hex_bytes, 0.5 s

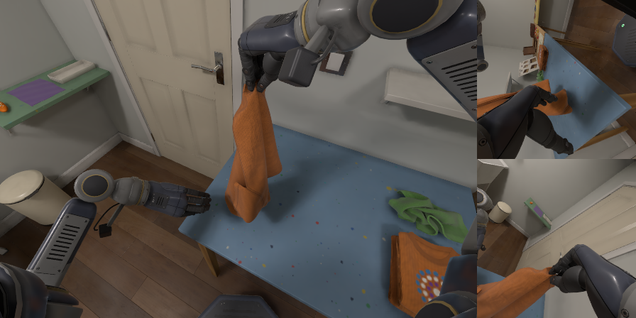R 33 195 342, -4 93 36, -76 -26 59, 0, tips 13 40 125, 23 52 126, 3 47 125, -12 47 122, -28 49 109. L -142 528 286, 29 77 57, -89 -1 46, 92, tips 14 8 124, 21 -96 127, 4 -102 126, -13 -102 122, -28 -101 104. Base. Camera 1460, 0 77 64, 100 0 0

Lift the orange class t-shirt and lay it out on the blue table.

800800800800800800FFF8008008008008008008008008008008008008008008008008008008008008000A7800800800800800800800800800800800800800800800800800800
